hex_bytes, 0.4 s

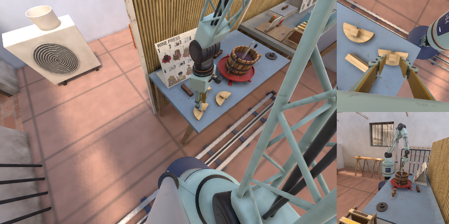R 202 601 355, 20 97 -14, -55 -1 -84, 53. Base. Head 31 64. Camera 1445, 0 90 44, 100 0 0

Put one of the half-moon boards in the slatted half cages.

7D28009B380C7F5822B36800800800800800
